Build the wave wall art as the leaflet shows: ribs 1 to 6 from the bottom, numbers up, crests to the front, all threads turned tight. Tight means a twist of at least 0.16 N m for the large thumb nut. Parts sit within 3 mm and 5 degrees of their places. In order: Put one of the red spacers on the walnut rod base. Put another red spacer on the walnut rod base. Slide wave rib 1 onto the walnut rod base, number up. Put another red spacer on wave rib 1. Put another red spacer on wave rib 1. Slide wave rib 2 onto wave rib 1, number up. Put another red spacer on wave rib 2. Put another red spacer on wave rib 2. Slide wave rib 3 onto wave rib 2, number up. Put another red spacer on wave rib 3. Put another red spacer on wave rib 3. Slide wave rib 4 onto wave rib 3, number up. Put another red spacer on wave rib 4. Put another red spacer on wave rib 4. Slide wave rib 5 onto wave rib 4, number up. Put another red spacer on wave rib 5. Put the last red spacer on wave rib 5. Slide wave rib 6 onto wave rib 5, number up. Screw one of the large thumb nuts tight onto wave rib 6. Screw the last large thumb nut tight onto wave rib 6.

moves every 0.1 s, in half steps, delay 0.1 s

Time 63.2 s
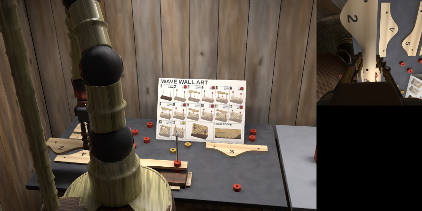C528 R421701574500600501515499599044e443546513

R559410483
R573422484
R585436488
R596454491
R603468492
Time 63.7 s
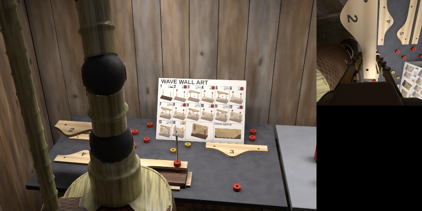C528 R437682570499600501515499599044e452540497

R605480495501498497500
R609490498
R610500500
R608506501
R608512503
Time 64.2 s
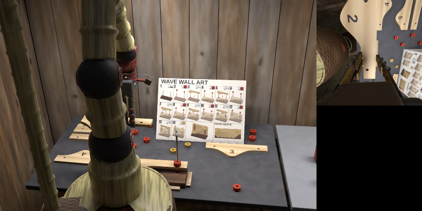C528 R465678569499600501514499599044e457539492

R606516504
R599518504
R587516503
R564512503
R539506501
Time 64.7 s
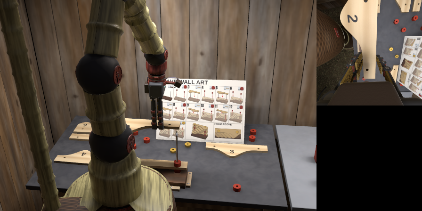C528 R491683570500600501514500599044e464541500

R518500499
hold
hold
hold
hold
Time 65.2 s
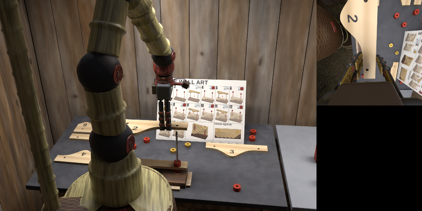C528 R496684570501600501514499599044e466541502

R500498500
hold
R499496498
hold
hold
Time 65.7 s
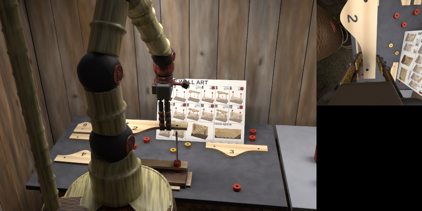C528 R496684571501600501514499599044e466541502

hold
R499504498
R499510498
R499514498
R500512496
R500512496
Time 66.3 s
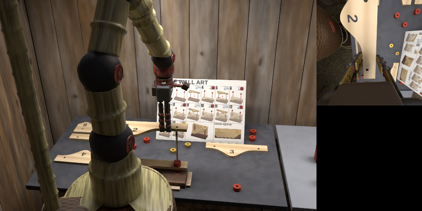C528 R496687571501600500514499599044e467542504

R499514498
R501524497
R502538499500500500500e516512537
R502556499e521520553
R501574497e526532561
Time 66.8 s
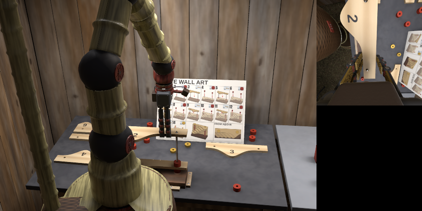C528 R496695571500600500514500599044e471545512

R501584497e526540566
R501582497e527544568
R501576497e528542565
R501566497
R501552497
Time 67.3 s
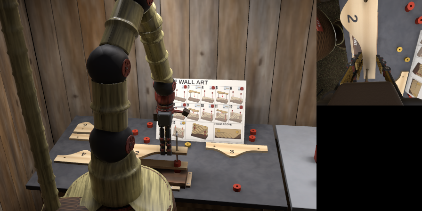C528 R496718571500600500514500599044e478556529

R501536497502500499517
R501516497
hold
hold
hold
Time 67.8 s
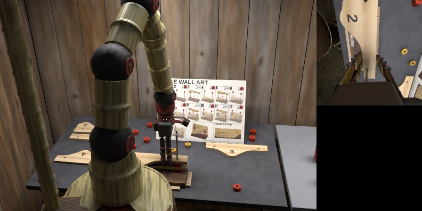C528 R496725571501600501514499599048e479559533

R499498498
hold
hold
hold
R497490499
R495482503499500503500
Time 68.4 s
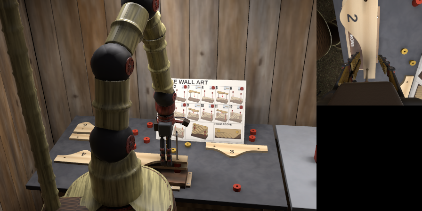C528 R496725571501600501514499599061e479559532

R484462516499500507500
R471448530501500511487
R457446550503500517500
R446456563503502521500
R440478573504502523500
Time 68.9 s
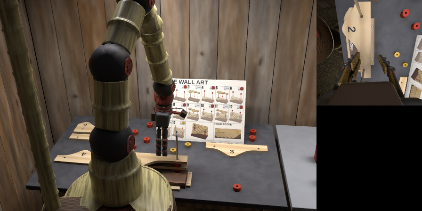C528 R491715577493600501514500599061e476555529

R438496577503502526500
R439514578504502528500
R442526576506502527500
R445536573507502524500
R445540570507502524500
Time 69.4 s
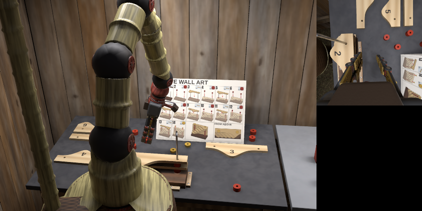C528 R475716598472596504516501599048e476562540

R447544569506502519500
R451546567505500513500
R454542561502500508500
R459538553
R471526537
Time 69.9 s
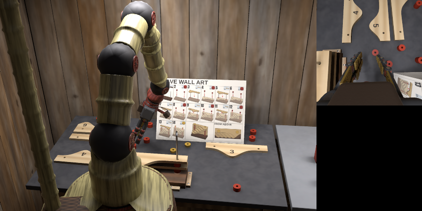C528 R461729619459591506517501599048e475580559

R482514522
R492504507
hold
hold
hold
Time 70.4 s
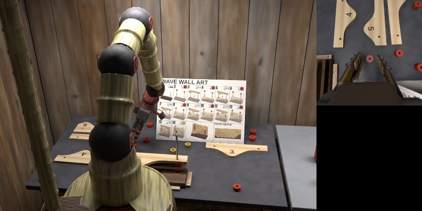C528 R457732623458591507517500599048e474583561

R500516500
R500532500503500501500
R501538497
R502530499502502499468
R501522497
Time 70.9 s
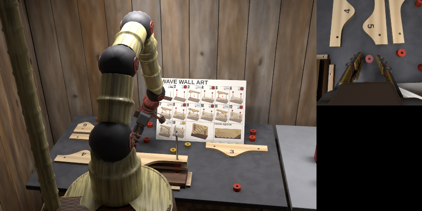C528 R457738624458590508517499599048e474587563

R498514497500500500500
R499504498
hold
hold
hold
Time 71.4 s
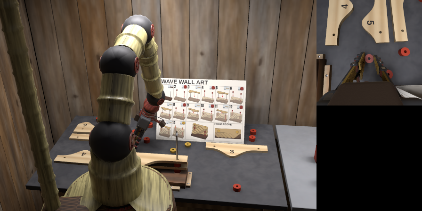C528 R457742624458591508517500599028e475590565

hold
hold
R500486496
R500472491
R501444481
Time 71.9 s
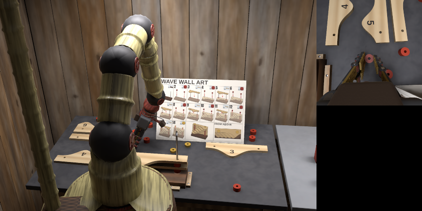C528 R457742623458591508517500598027e474589564

R499420470
R499406462500498500500
R498402455
R499402454498496501500
R500404452498494501500
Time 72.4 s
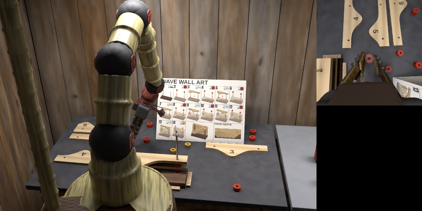C528 R457719614459591509517498599027e472569547

R502408446
R501408442498496501500
R502410439498494501500
R502414435
R503424425497494499500
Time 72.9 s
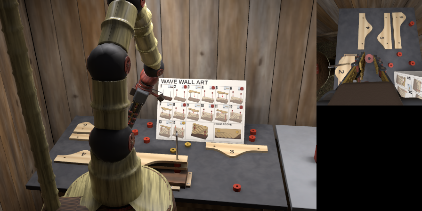C528 R457697601458591508514498599027e469555530

R505436416
R506456414498496501500
R506474418
R505488440
R503496461497498499500
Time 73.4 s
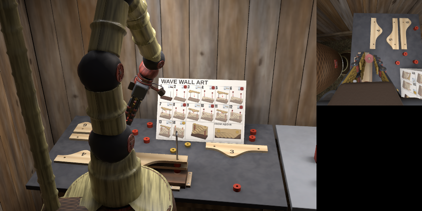C528 R458683580458590507511498599027e465544507

R502500483
hold
R501498497
hold
hold
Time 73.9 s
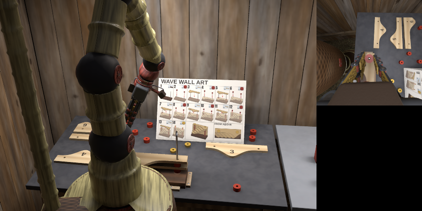C528 R458683575458591505510499600027e465544505

R501496497
R501496497
R503496498
hold
R501496497
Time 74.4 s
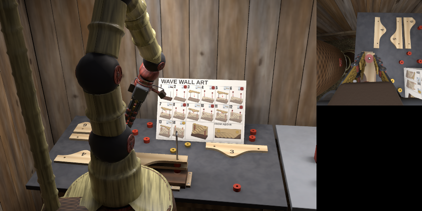C528 R459683575458591505510499599027e465544504

hold
hold
R500502500
R501510502
R500512500
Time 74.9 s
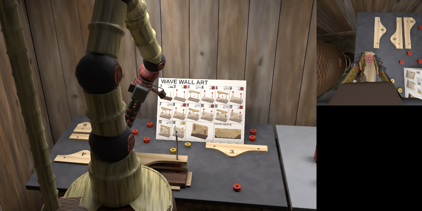C528 R458684575458591505510499600027e465544505

R501512497
R501512497
R501514497
R501520497
R501532497
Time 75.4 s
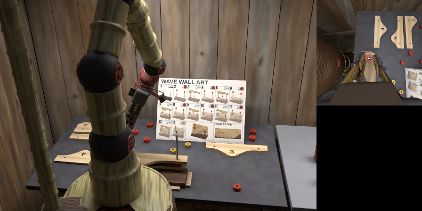C528 R458688575458591505510499600027e466545508

R502552499
R501568497
R502578499
R502580496
R502572496
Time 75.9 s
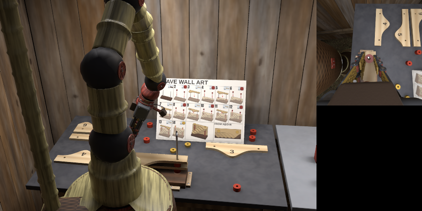C528 R458708575458591504510500600027e471555522

R501562497
R501548497
R500534496500500500519
R501514497
R501502497
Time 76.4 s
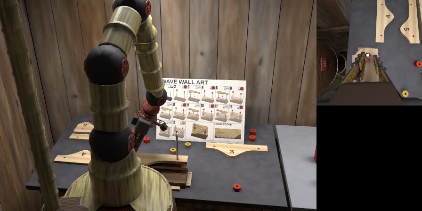C528 R458720575457590504510500600027e473562530

hold
hold
hold
hold
hold
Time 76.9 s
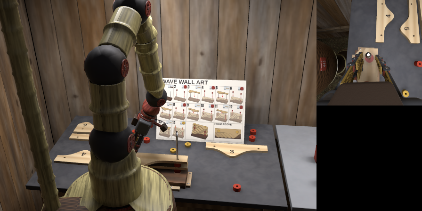C528 R458720575458590504510500600046e474563530

hold
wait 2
R499482498
R501462497
R501432497502502499500
R502408495500504500500
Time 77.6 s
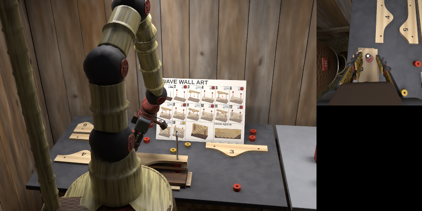C528 R458716575458591504510500600046e473560528

R502392496500508500500
R506390499498514501500
R509390508498518501500
R514396520498518501503
R517418534498518501500
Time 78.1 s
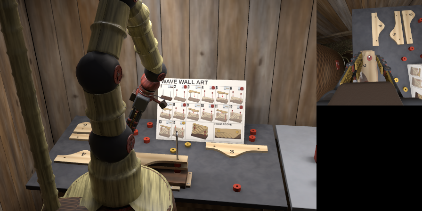C528 R460689575459591510520499598046e466546506

R522444552498518501500
R525474573498518501500
R528498590500520500500
R525522596501522502500
R522538596501522502500
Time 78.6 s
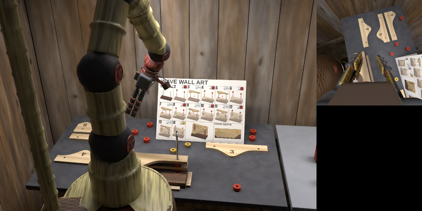C528 R467678594462591516539500592049e468546512

R519552590502522499500
R516560585503522498500
R513568580504520500500
R511574576503516501500
R510582570502510499500
